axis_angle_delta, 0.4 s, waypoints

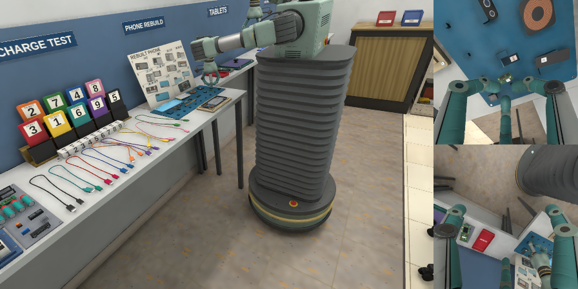R 380 -247 1081, 0 0 -100, 0 100 0, 142, tips 0 -82 147, 71 41 147, -71 41 147. L 534 43 832, 0 0 -100, 100 10 0, 21, tips 0 19 132, 15 -9 132, -16 -9 132. Base. Camera -298 1200 1310, 49 -68 -54, -84 -54 -8

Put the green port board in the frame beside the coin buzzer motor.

right position: 0.0 0.0 0.0; rotation: -1.00 0.00 0.03 0.1
left position: 0.0 0.0 -0.9; gripper: 2.3; thumb: 0.0 0.0 0.1; index: 0.2 -0.1 0.1; middle: -0.1 -0.1 0.1
base: 0.0 0.0 0.0
